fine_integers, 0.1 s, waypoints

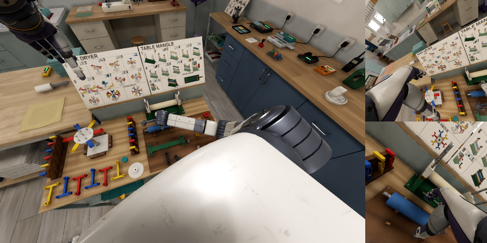R 547 -207 72, 0 0 -100, 94 -34 0, 85, tips 15 -4 124, 23 96 126, 6 95 125, -10 40 66, -22 39 59. L 563 -5 568, 0 0 -100, -100 0 0, 96, tips 15 12 123, 21 -106 124, 4 -106 125, -13 -107 122, -28 -104 102. Base. Head -39 57. Camera 104 -44 783, 42 -34 -84, -63 -78 0
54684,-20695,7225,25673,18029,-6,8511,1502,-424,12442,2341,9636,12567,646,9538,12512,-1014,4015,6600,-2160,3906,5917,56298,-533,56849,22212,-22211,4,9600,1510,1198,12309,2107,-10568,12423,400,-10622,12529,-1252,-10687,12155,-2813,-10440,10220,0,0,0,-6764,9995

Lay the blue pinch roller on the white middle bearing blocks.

54757,-20752,4648,25671,18027,-1,5965,1502,824,12434,2341,8569,12562,642,8373,12520,-1022,4110,6549,-2123,3897,5855,56290,-543,56750,22211,-22211,2,9600,1510,1198,12309,2107,-10568,12423,400,-10623,12529,-1252,-10687,12155,-2813,-10440,10220,-4,-19,1,-6937,9866
